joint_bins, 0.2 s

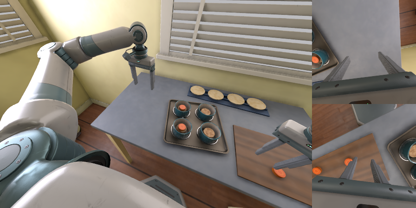R joints 117 61 -114 137 -82 80 -79, 420 -289 76, 0 1 -100, 47 88 1, 48. L joints 94 57 -80 112 97 -101 56, 544 328 127, 0 0 -100, 0 100 0, 103. Torso joints 638. Base. Camera 126 36 503, 61 31 -73, 45 -89 0

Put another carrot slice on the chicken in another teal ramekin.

128 147 123 123 122 133 106 96 128 128 128 128 128 128 128 204 128 128 128 128
